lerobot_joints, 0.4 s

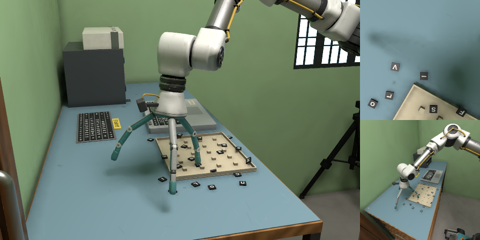R joints 124 9 -134 88 119 -48 149, 695 -1 24, 16 10 -98, 3 -100 -9, 175, tips 0 -124 183, 107 62 182, -108 62 182. Torso joints 281. Base. Camera 796 733 415, -19 -93 -33, -98 20 0
{"j1.pos": 123.8, "j2.pos": 9.0, "j3.pos": -133.9, "j4.pos": 87.9, "j5.pos": 119.1, "j6.pos": -48.0, "j7.pos": 149.5, "grip.pos": 100, "thumb_x.pos": 0.0, "thumb_y.pos": -124.4, "thumb_z.pos": 182.8, "index_x.pos": 107.4, "index_y.pos": 61.9, "index_z.pos": 182.2, "middle_x.pos": -107.5, "middle_y.pos": 61.8, "middle_z.pos": 182.2, "t1.pos": 281.2, "forward.pos": 0.0, "left.pos": 0.0, "turn_left.pos": 0.0}

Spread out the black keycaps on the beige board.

{"j1.pos": 125.8, "j2.pos": 10.1, "j3.pos": -132.7, "j4.pos": 88.9, "j5.pos": 119.7, "j6.pos": -49.7, "j7.pos": 149.1, "grip.pos": 100, "thumb_x.pos": 0.0, "thumb_y.pos": -124.2, "thumb_z.pos": 183.1, "index_x.pos": 107.3, "index_y.pos": 61.9, "index_z.pos": 182.6, "middle_x.pos": -108.3, "middle_y.pos": 62.9, "middle_z.pos": 182.2, "t1.pos": 281.2, "forward.pos": -0.1, "left.pos": 0.0, "turn_left.pos": 0.0}
